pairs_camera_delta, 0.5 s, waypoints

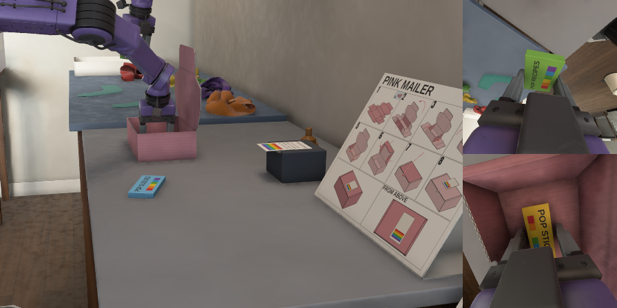R -215 -37 1706, -9 86 50, 96 -6 27, 65. L -309 -322 1898, -20 87 45, -77 15 -62, 60. Base. Camera 401, 1 -97 -24

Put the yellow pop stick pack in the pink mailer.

R: position x=+0 y=-65 z=-16 rotation rx=+0.1 ry=+0.1 rz=+0.1 | L: position x=+0 y=+0 z=+0 rotation rx=+0.0 ry=+0.1 rz=-0.1 grip=-3 | base forward=+0 left=+0 turn_left=+0.0
